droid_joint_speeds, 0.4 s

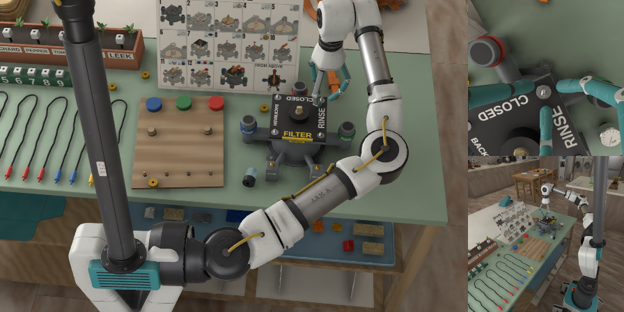R joints 126 61 -98 71 -84 104 -22, 630 -437 133, 1 0 -100, -85 -53 0, 31, tips 0 -23 199, 18 11 199, -18 11 199. Torso joints 176. Base. Camera -460 -269 1411, 57 4 -82, 4 -100 -2

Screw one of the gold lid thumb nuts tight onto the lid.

[0.10, -0.05, 0.05, -0.01, 0.02, 0.14, 0.00, 0.80, 0.000, 0.000, 0.000, 0.000, 0.000, 0.000, 0.000, 0.000, 0.000, 0.000, 0.000, 0.000, 0.000]
